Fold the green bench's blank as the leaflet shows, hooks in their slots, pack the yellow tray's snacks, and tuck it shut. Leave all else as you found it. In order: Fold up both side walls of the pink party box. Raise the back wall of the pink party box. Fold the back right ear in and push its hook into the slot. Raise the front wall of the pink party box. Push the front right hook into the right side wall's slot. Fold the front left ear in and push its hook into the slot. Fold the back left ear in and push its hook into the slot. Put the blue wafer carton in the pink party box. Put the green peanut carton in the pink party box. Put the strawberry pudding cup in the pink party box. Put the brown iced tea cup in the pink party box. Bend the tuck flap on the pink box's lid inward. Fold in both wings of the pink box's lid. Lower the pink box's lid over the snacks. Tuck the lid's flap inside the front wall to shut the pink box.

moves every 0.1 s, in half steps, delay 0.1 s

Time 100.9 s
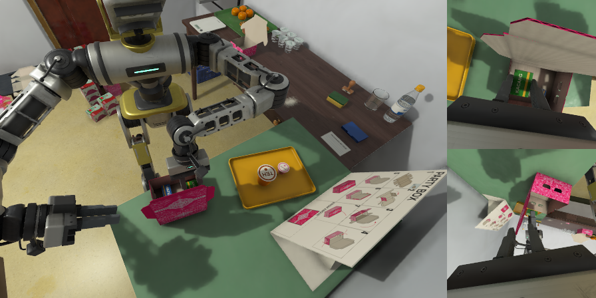C556 R449636291582550528448546572027e359632327 L488661317511595470406500465035e545607373

L425506457e428496456
L449522472e448506470
L475538487e474520486
L494558495e490530493
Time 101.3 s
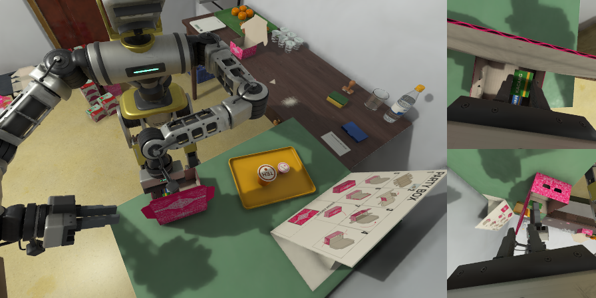C556 R449636291582550528448546572027e359632327 L474664309511595470406500465035e530608363

L499570497e497536497
L500566500
L501558503
L502542501
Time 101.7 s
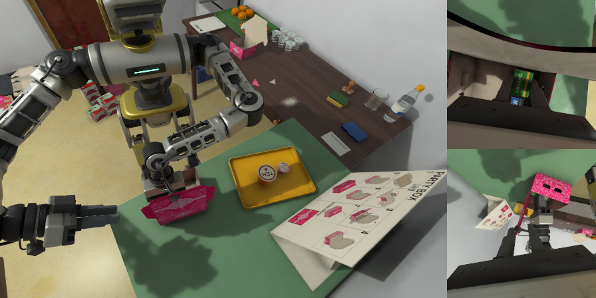C556 R449636291582550528448546572027e360632327 L473677308511595470406500465035e528615362

L500528500
L500514500
hold
hold
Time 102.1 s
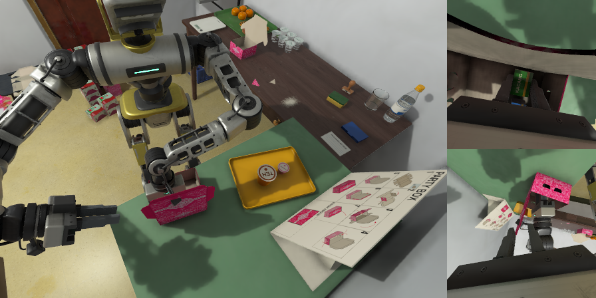C556 R449636291582550528448546572027e359632327 L473684308511595470406500465035e528619362

L500502500500500500510
L500502500500500500509
hold
hold
hold
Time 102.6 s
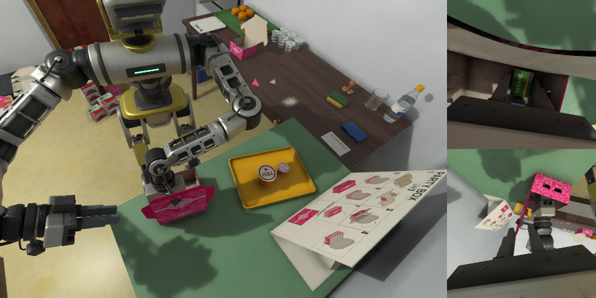C556 R449636291582550528448546572027e359632327 L473684308511595470406500465044e528619362

hold
L500488500
L500468500
L500444500
L500424500
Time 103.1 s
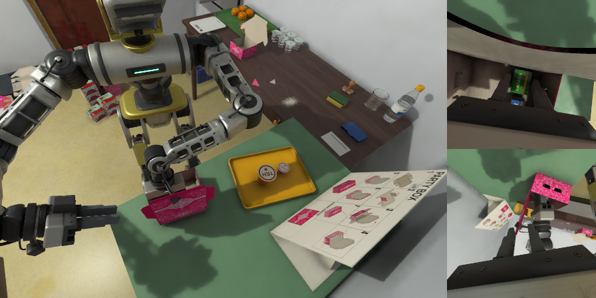C556 R449636291582550528448546572027e359632327 L473679309511595470406500465044e528617362

L504424502e502454501
L508440506
L520462514503500499500
L535482525504500500500
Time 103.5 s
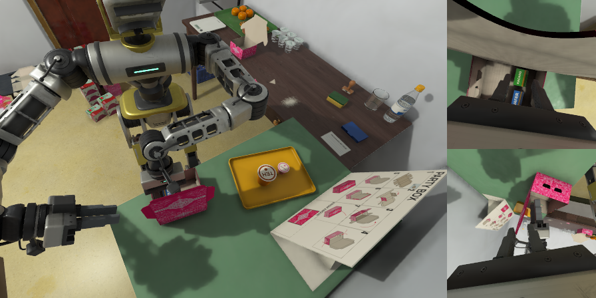C556 R449636291582550528448546572027e359632327 L475665310511595470406500465044e530609363

L553492537505500502514
L572496550507498503500
L582496557509498504500
L584498558510500502500e572496564
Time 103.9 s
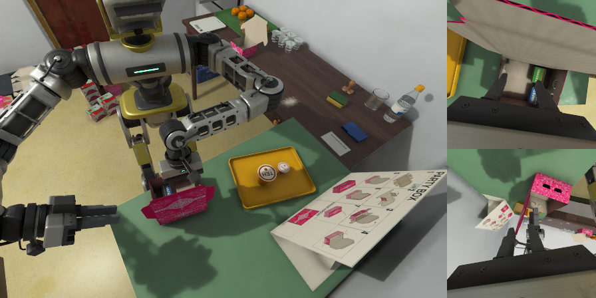C556 R449636291582550528448546572027e359632327 L488663319510596474407500464058e541608370

L584498558510500502500e569492571
L582496557510500502500
L585496554509500504500
L588500549509498504500
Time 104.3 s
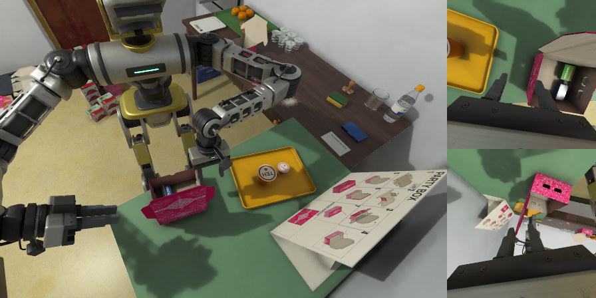C556 R449636291582550528448546572027e359632327 L506662331507598481406500465058e556608386

L591504541510496502500
L594506534508494501500
L597508529507492503500
L598508527509490504500e521502565
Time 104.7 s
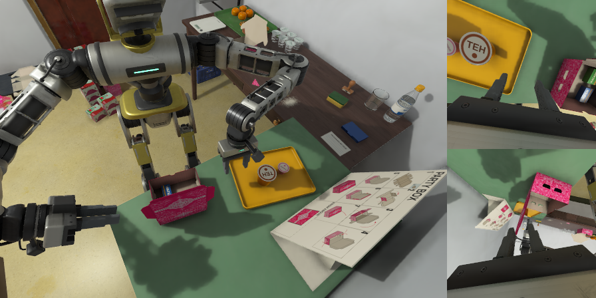C556 R449636291582550528448546572027e359632327 L527663340505599487408500462058e566610403

L597508524510490502500e516502556
L597510522508492501500e510502546
L597512522507492503500
L597508522507490503500
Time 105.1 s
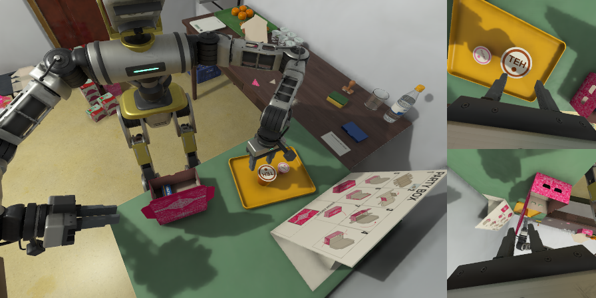C556 R449636291582550528448546572027e359632327 L548665345503600493410500455058e570610416

L591508522507492503500
L581508519507492503500
L563506516506494501500
L540504509
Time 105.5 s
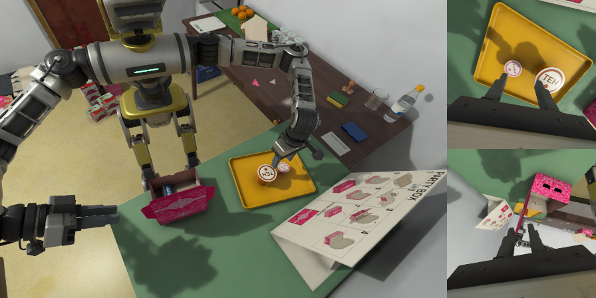C556 R449636291582550528448546572027e359632327 L567667350500600499414499450058e571612422

L520502505501498498500
L506500501500498500500
L500500500
hold
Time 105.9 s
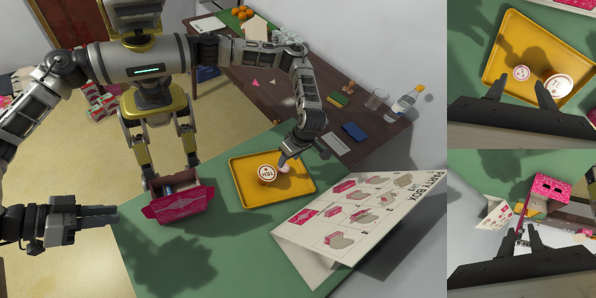C556 R449636291582550528448546572027e359632327 L571667351500600500414500449058e571612423

hold
L500522500
L500544500
L500550500
L500544500
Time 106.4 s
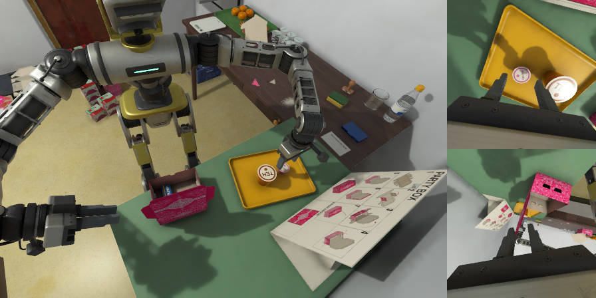C556 R449636291582550528448546572027e359632327 L571672351500600500414500449058e571613423

L500538500
L500532500
L499520502
hold
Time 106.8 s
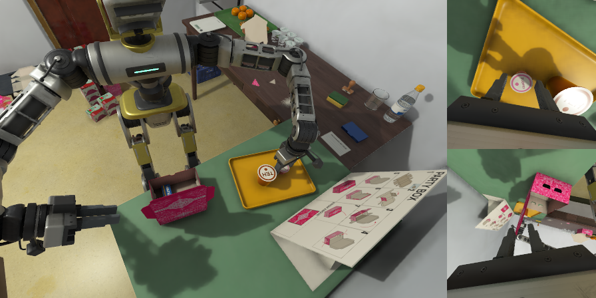C556 R449636291582550528448546572027e359632327 L571680351500600500414500449058e571616422

hold
L500500500500500500497
L500500500500500500496
hold
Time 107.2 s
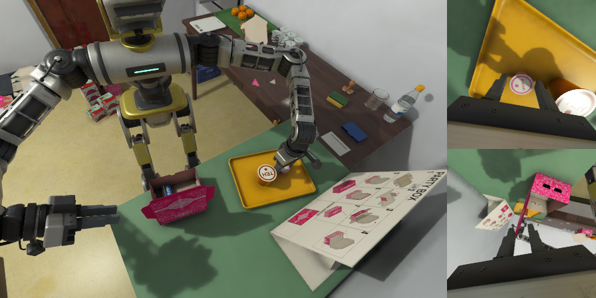C556 R449636291582550528448546572027e359632327 L571681351500600500414500449055e571616423

L500500500500500500497
hold
L500500500500500500497
hold
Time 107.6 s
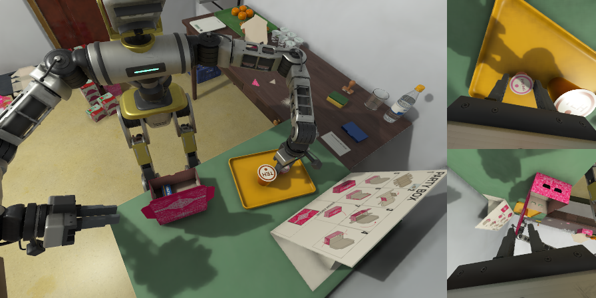C556 R449636291582550528448546572027e359632327 L571681351500600500414500449051e571616423

L500500500500500500497
hold
L500500500500500500497
hold
